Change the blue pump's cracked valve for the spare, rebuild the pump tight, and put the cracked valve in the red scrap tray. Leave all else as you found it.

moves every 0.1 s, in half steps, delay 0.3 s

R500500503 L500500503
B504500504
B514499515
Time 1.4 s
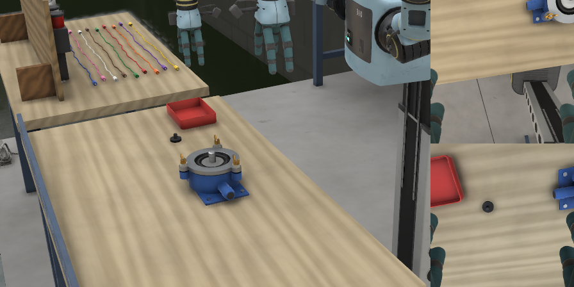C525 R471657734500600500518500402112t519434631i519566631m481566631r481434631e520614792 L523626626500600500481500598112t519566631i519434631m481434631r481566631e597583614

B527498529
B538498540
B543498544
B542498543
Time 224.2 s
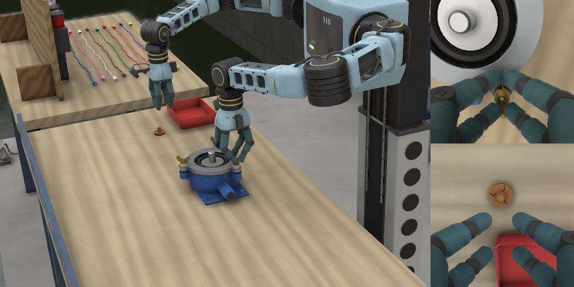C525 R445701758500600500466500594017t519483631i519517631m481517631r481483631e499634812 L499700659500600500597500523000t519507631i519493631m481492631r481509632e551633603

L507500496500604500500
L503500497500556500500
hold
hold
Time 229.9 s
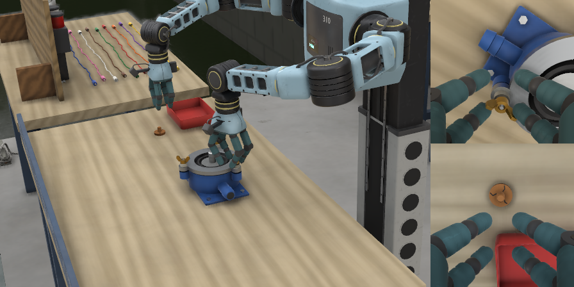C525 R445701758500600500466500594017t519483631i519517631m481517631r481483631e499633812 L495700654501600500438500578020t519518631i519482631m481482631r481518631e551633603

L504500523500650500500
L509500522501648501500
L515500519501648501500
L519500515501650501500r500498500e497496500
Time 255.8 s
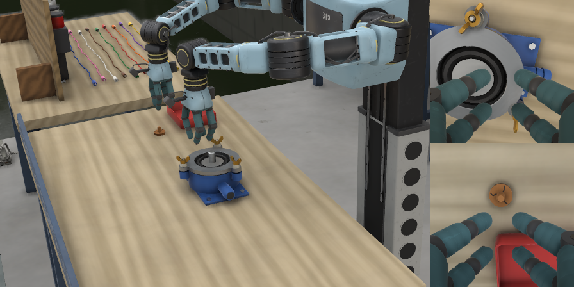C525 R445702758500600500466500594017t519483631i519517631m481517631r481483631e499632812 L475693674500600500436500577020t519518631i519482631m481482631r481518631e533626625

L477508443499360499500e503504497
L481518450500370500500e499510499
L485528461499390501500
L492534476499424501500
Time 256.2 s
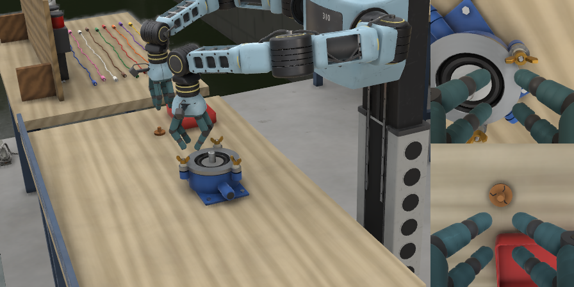C525 R445702758500600500466500594017t519483631i519517631m481517631r481483631e499632812 L471693666500600500401500515020t519518631i519482631m481482631r481518631e534625623

L498534487499458501500
L501524496500484500500
hold
L503504500
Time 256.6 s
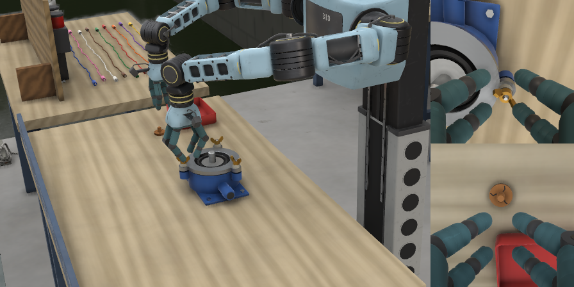C525 R445702758500600500466500594017t519483631i519517631m481517631r481483631e499632812 L468698659500600500415500447020t519518631i519482631m481482631r481518631e534627623

hold
hold
L497498494500544500500
L490498493500590503500
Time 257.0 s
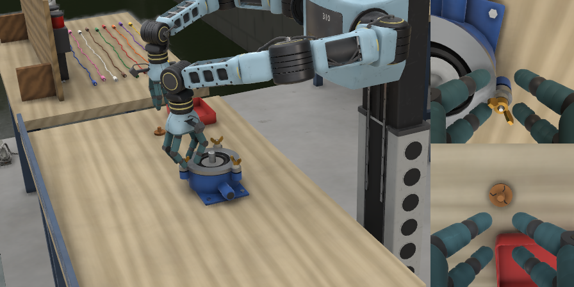C525 R445702758500600500466500594017t519483631i519517631m481517631r481483631e499632812 L468701658501600500417500444020t519518631i519482631m481482631r481518631e534628623

L484500493501624501500
L481500496501634501500
L480500501500636500500
L482500505500638503500
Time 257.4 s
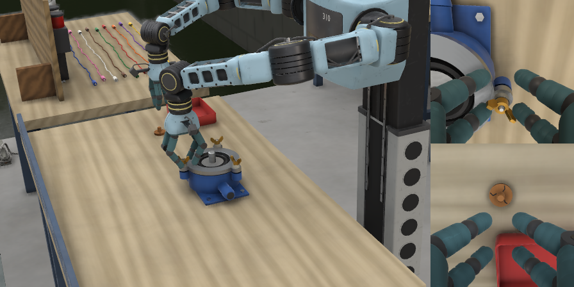C525 R445702758500600500466500594017t519483631i519517631m481517631r481483631e499632812 L466701658500600500402500480020t519518631i519482631m481482631r481518631e533629624

L483500509500638503500
L486498512500638503500
L491500516500638500500m500501500
L494500519500638500500
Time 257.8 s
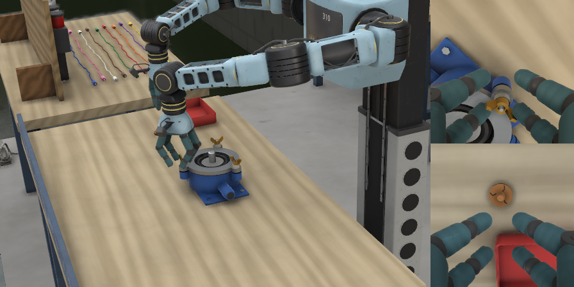C525 R445702758500600500466500594017t519483631i519517631m481517631r481483631e499632812 L463701658500600500412500548020t519518631i519482631m481482631r481518631e532631627

L498500520501638501500
L501498520501634501500
L503498517501616501500
L506500514501596501500
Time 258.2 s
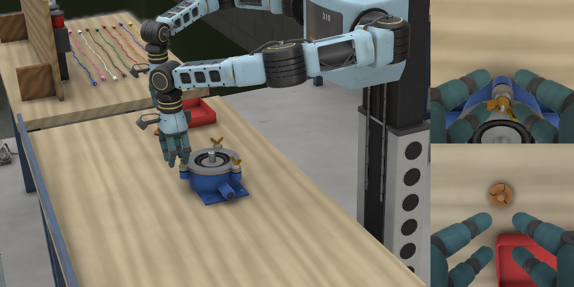C525 R445702758500600500466500594017t519483631i519517631m481517631r481483631e499632812 L461701662501600500483500599020t519518631i519482631m481482631r481519631e530633631

L509500511501582501500
L510500510500576500500r500498499
L509500508500574500500
L510500507500574500500
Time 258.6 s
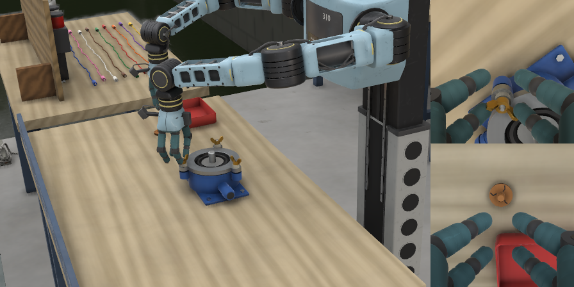C525 R445701758500600500466500594017t519483631i519517631m481517631r481483631e499632812 L461701664500600500543500590020t519518631i519482631m481482631r481519631e530633632

L513500507500574500500
L513500507500574500500r500497499
L513500504500574500500
L513498504501572501500
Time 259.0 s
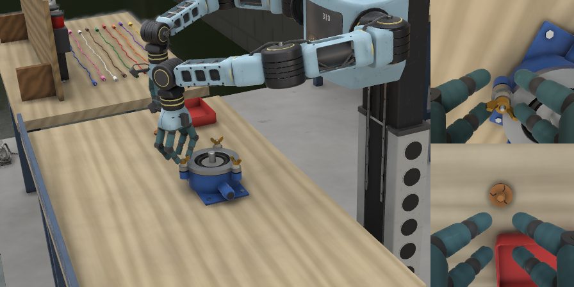C525 R445702758500600500466500594017t519483631i519517631m481517631r481483631e499632812 L462701666500600500577500564020t519518631i519482631m481482631r481519631e530633631

L513498501501558501500
L510498501500542500500r500496499
L508500500500532500500r500496499
L507500498500528500500m500502500r500496500
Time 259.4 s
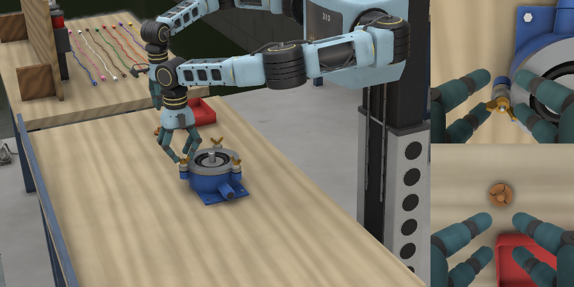C525 R445702758500600500466500594017t519483631i519517631m481517631r481483631e499632812 L464701667500600500595500532020t519518631i519482631m481482631r481519631e530633630

L503498500500496500500
L501498499
Lr500496499
Lm500503499r500496499
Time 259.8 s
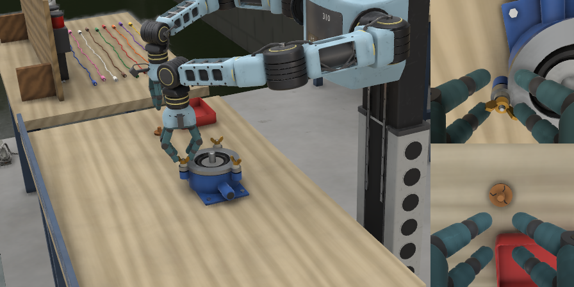C525 R445702758500600500466500594017t519483631i519517631m481517631r481483631e499632812 L465701667500600500599500514020t519518631i519482631m481481631r481519631e531633629

hold
R503500500 L503496500
R504508498 L503484500m500503499
R503520497 L503470494501500501500
R504532496 L508458471501496501500
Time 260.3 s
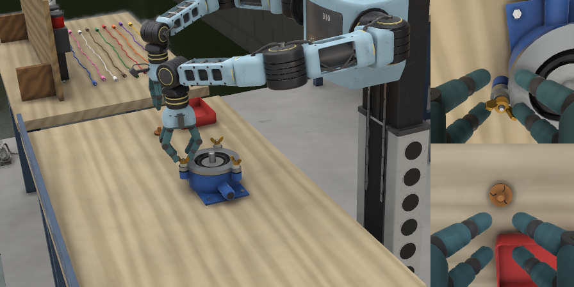C525 R445702758500600500466500594017t519483631i519517631m481517631r481483631e499632812 L464701667500600500598500521020t519518631i519482631m481481631r481518632e530633630

R506538497 L514456442500490500500m500504499r500496498
R506534497 L522464403500482500500m500501500r500499499
R503526497 L527472375500476500500m500499500r500502500
R503514497 L531478353500474500500r500503501
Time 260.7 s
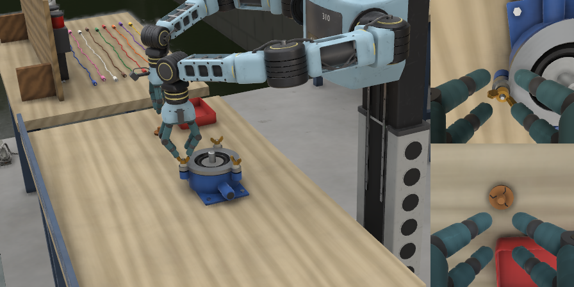C525 R445705758500600500467500594017t519483631i519517631m481517631r481483631e498633811 L464696665499600500598500522020t519518631i519482631m481483631r481516631e531631628

L532480346500472500500
L532480343500472500500m500499500
L532480343499470499500
L532480346499472499500
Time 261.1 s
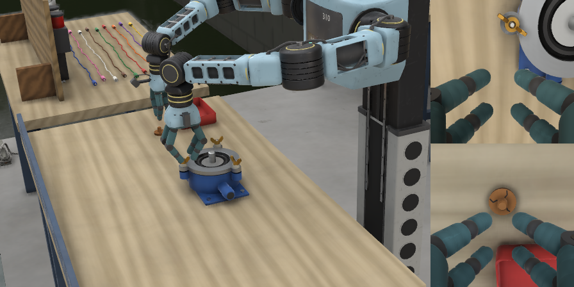C525 R445710757500600500466500594017t519483631i519517631m481517631r481483631e498635810 L469691641499600500593501537020t519518631i519482631m481483631r481517631e541628613

L531482353499472499500
L530484366500476500500
L526486382500478500500
L522490403499482499500
